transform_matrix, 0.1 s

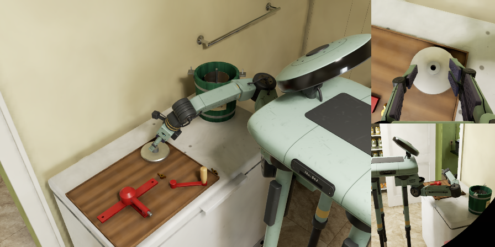R 670 211 75, 50 24 -83, 43 -90 0, 60. Base. Camera -339 749 1067, 65 -44 -62, -59 -81 -4
matrix: 0.753 0.426 0.501 0.670 0.354 -0.905 0.237 0.211 0.554 -0.001 -0.832 0.075; gripper: 0.060
base: 0.000 0.000 0.000

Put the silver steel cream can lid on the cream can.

matrix: 0.752 0.426 0.503 0.677 0.354 -0.905 0.237 0.213 0.556 0.000 -0.831 0.061
